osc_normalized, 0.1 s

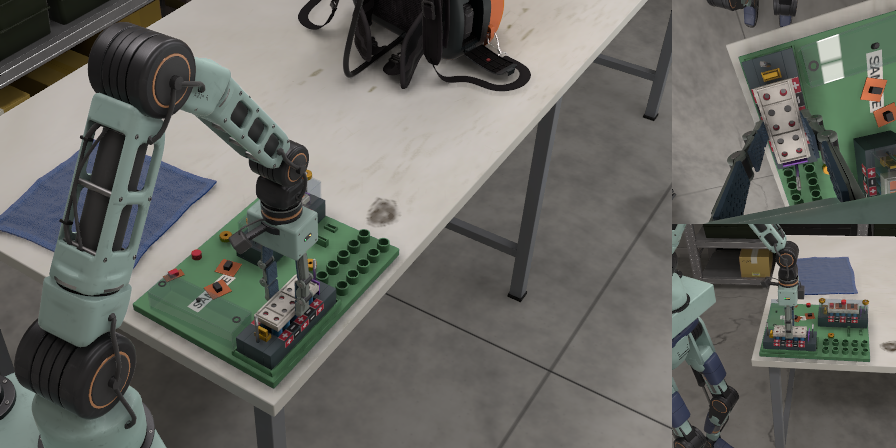R 411 170 959, 0 0 -100, -40 92 0, 49. Base. Camera -101 -791 2066, 40 64 -66, 84 -54 0

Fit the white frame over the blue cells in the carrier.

[0.000, 0.000, 0.000, 0.002, -0.001, -0.014, 0.15, 0.000, 0.000, 0.000]
